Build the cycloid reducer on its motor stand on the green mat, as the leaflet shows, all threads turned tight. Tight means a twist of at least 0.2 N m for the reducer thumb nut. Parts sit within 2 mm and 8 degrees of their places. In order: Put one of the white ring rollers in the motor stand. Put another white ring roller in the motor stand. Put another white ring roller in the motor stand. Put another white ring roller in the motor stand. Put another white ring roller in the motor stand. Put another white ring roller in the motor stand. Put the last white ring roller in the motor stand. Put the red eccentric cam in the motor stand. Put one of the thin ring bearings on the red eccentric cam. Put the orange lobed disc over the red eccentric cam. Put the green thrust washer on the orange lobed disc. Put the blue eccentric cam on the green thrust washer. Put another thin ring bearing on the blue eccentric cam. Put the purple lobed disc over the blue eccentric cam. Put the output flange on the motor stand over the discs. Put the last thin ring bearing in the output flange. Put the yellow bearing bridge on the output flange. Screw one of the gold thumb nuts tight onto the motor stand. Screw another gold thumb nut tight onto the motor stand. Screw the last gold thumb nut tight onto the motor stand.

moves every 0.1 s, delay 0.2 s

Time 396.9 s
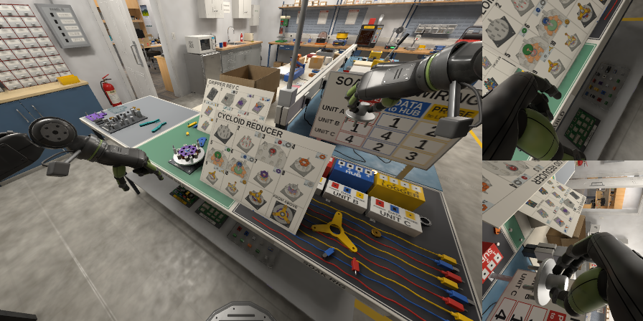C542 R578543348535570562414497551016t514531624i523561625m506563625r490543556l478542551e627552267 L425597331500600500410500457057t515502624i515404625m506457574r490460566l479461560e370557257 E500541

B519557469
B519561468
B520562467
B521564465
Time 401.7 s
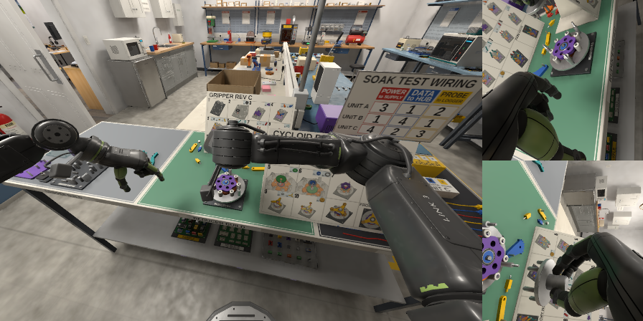C542 R490582347536572559418495557016t514531624i523560625m506563625r490543556l478542551e568557311 L426598330500600500410500457057t515502624i515404625m506457574r490460566l479461560e371557256 E500541

R499533501
R501520500
R501511499
hold
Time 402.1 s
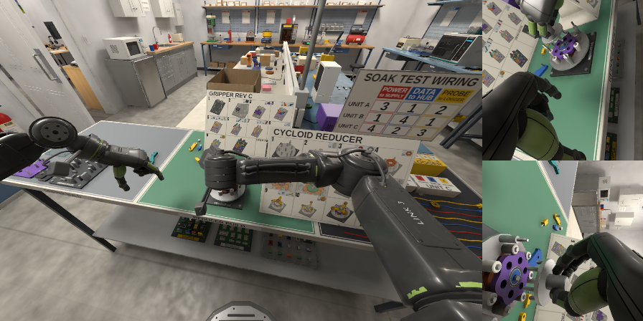C542 R485598349536572559418495557016t514531624i524560625m507563625r490543556l478542551e564566311 L426597330500600500410500457057t515502624i515404625m506457574r490460566l479461560e371556256 E500541

R501499499
hold
hold
hold
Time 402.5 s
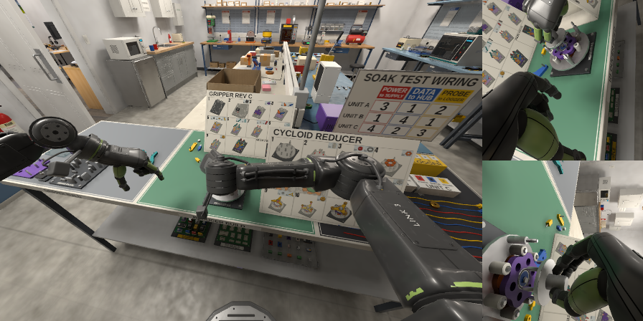C542 R485601349536572559418494556016t514531624i524560625m507563625r490543556l478542551e565568311 L426597330500600500410500457057t515502624i515404625m506457574r490460566l479461560e371557256 E500541

R502498499
R503498499
hold
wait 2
R501502499499502501500
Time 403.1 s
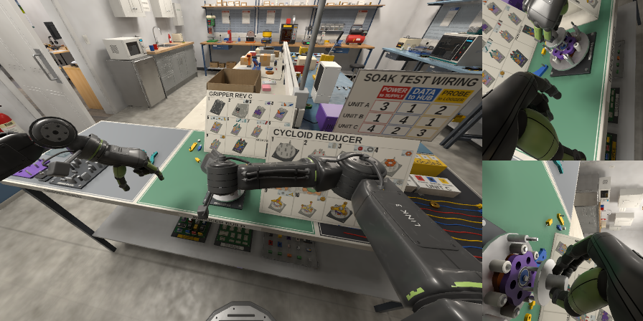C542 R485601349535572559418494556016t514531624i524560625m507563625r490543556l478542551e565568311 L426597330500600500410500457057t515502624i515404625m506457574r490460566l479461560e371557256 E500541

R500506498498503501500
R500507498
R501506499
R501504499
R501503499
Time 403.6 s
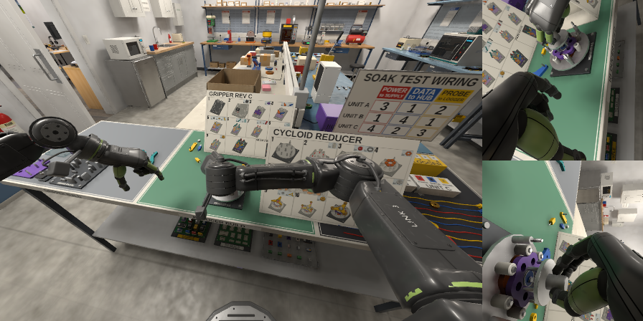C542 R485604349536574557419495559016t514531624i524560625m507563625r490543556l478542551e564569310 L426597330500600500410500457057t515502624i515404625m506457574r490460566l479461560e371557256 E500541

R501503499
R501503499
R502503498
R502503498t502519494i499495499
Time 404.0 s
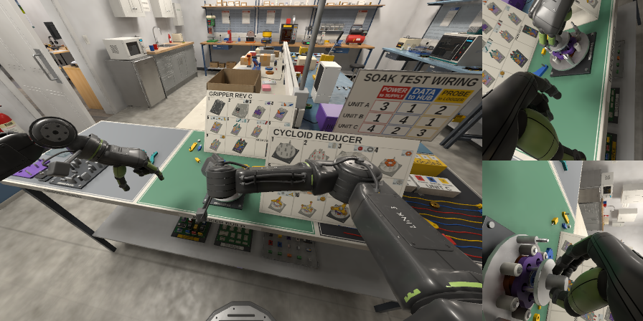C542 R485606349536574557419495559016t514531624i524560625m507563625r490543556l478542551e564571310 L426597330500600500410500457057t515502624i515404625m506457574r490460566l479461560e371557256 E500541

R502503499
R502502499
hold
hold
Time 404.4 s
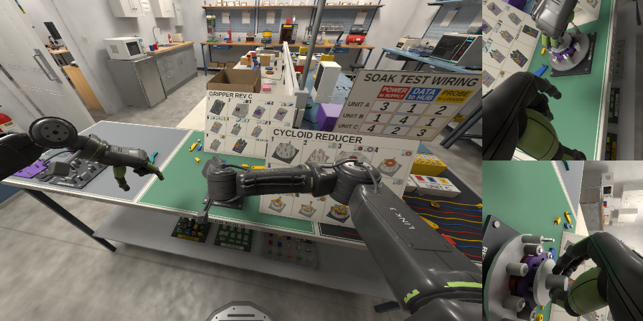C542 R485608349536574557419495558016t515531624i524561625m507563625r490543556l478542551e565572310 L426597330500600500410500457057t515502624i515404625m506457574r490460566l479461560e371557256 E500541

hold
R502499500499499500500
R502499500498499499500
R502500500498499499500
R501500500
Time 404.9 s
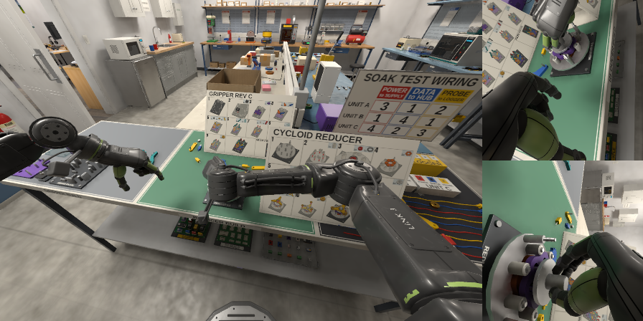C542 R486608349536574557419495558016t515531624i524561625m507563625r490543556l478542551e565572310 L426597330500600500410500457057t515502624i515404625m506457574r490460566l479461560e371557256 E500541

R501501499
R501501498
R501501498
R501500499
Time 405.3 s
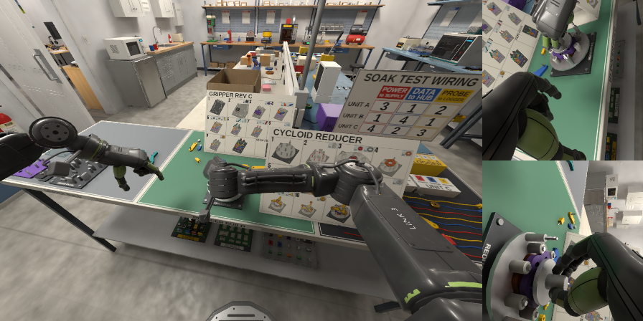C542 R486609349536575555418497557016t515531624i524561625m507563625r490543556l478542551e565572310 L426597330500600500410500457057t515502624i515404625m506457574r490460566l479461560e371557256 E500541

hold
R501499499
hold
hold
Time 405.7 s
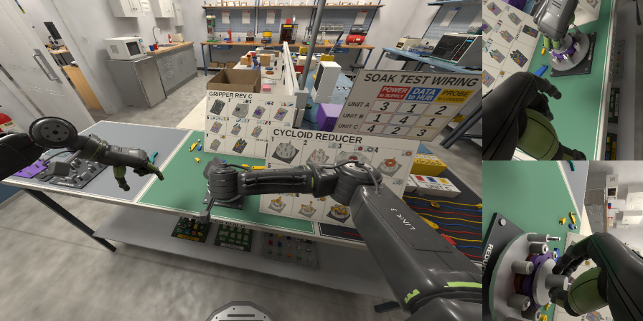C542 R486610349536575555418497557016t515531624i524561625m507563625r490543556l478542551e565572310 L426597330500600500410500457057t515502624i515404625m506457574r490460566l479461560e371557256 E500541

R501499499500501500500
R501500499
R501501499500501500500
R501501499
hold
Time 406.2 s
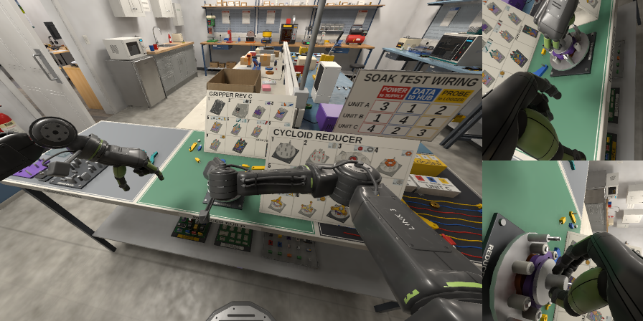C542 R486610349537575555419497558016t515531624i524561625m507563625r490543556l478542551e565573310 L426597330500600500410500457057t515502624i515404625m506457574r490460566l479461560e371557256 E500541

hold
Rt500509497i500497499m499493497
R501499499t501500500i500499500m500499500e499496501
Rt500498500i500502500m500502500
R502497499t500496500i500505500m501504500
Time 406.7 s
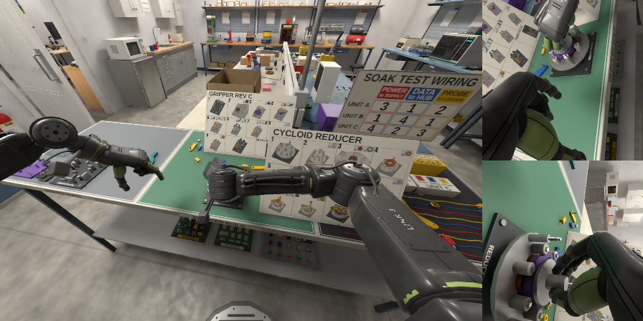C542 R486610349537575555419497559017t515530624i524561625m506563625r490543556l478542551e565573310 L426597330500600500410500457057t515502624i515404625m506457574r490460566l479461560e371557256 E500541

R503487496500501500500t500491500i500513500m500510500r500499502l500499501
R503477493499502501500t500491500i500513500m500511500r500497503l500500503
R505477489496507503500t500494500i500508500m499506500r500498506l500499503
R508482487493512505500i500502500r500499504l501497504
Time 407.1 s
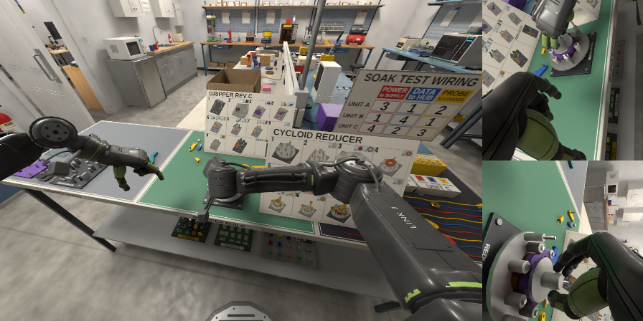C542 R486607348538575554420497559031t515524624i524569625m507570625r490542557l478541552e565571310 L426597330500600500410500457057t515502624i515404625m506457574r490460566l479461560e371557256 E500541

R508486486492514507500r500500503l501498505
R508490486492514508500i500499500m500499500r500500502l500500503
R509492487492515508500r500500502l500501503e497501500
R510492487492515508500r500500502l500500502e500494501
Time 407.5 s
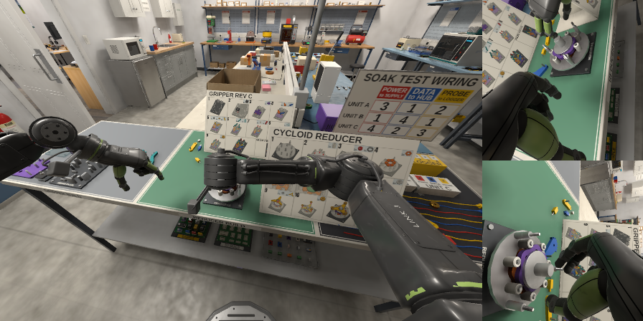C542 R489600342539583540431497572039t515520624i524574625m506574625r490540562l479539557e564569311 L426597330500600500410500457057t515502624i515404625m506457574r490460566l479461560e371557256 E500541

R509491486493514509500r500500502e502489501
R509491486494514509500r500500502e503488501
R510491487495515509500e504487501
R510492487495515510500e508486501
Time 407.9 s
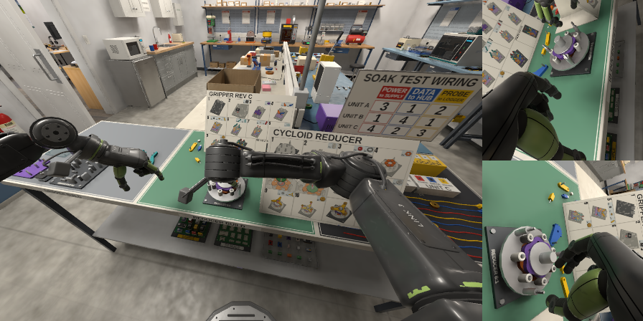C542 R492598336533592522449498586039t515520624i524573625m506573625r490540565l478539559e565568311 L426598330500600500410500457057t515502624i515404625m506457574r490460566l479461560e371557256 E500541

R510491486495514510500e509488500 Le500500501
R510491485496514510500e508489499
R510491486497515511500e511488499
R511494486497514510500e511488499
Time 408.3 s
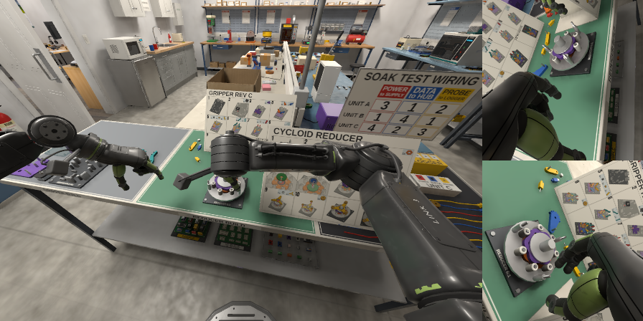C542 R496594330522597509469499595039t515520624i524573625m506573625r490540566l478539559e568562311 L426597330500600500410500457057t515502624i515404625m506457574r490460566l479461560e371557256 E500541

R510493486497514510500e510489498
R509491486498513510500e510487498 Le500497500
R508494489499510508500e510491498
R506496492499508506500e505492498
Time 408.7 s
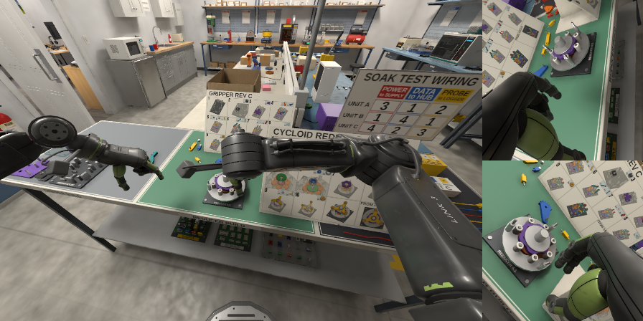C542 R499591324507600501491499600039t515520624i524573625m506573625r490540566l478539559e573557310 L426597330500600500410500457057t515502624i515404625m506457574r490460566l479461560e371557256 E500541

R504497495
hold
R501498499500500500500
hold
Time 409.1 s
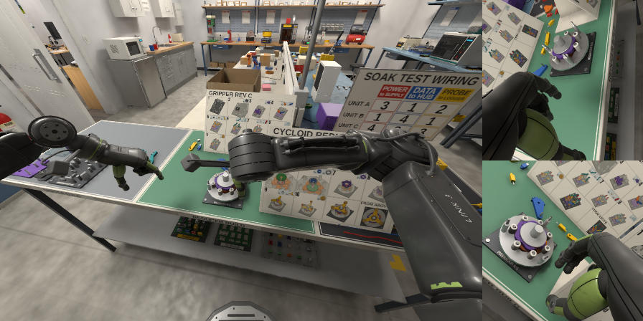C542 R501589321500600500500500600039t515520624i524573625m506573625r490540566l478539559e576552309 L426597330500600500410500457057t515502624i515404625m506457574r490460566l479461560e371557256 E500541

hold
hold
B500499500
B499495500
B498489500
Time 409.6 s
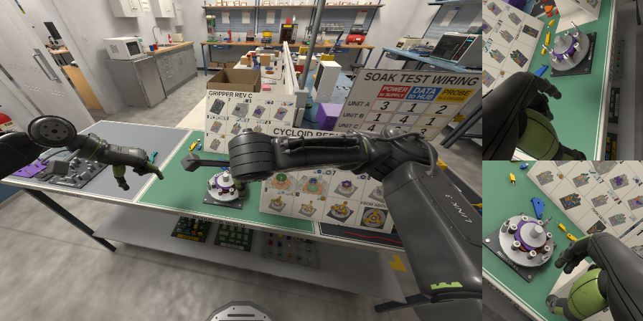C542 R501589321500600500500500600039t515520624i524573625m506573625r490540566l478539559e576552309 L426597330500600500410500457057t515502624i515404625m506457574r490460566l479461560e371557256 E500541

B497483500
B496477500
B496472500
R501499499 B495467500
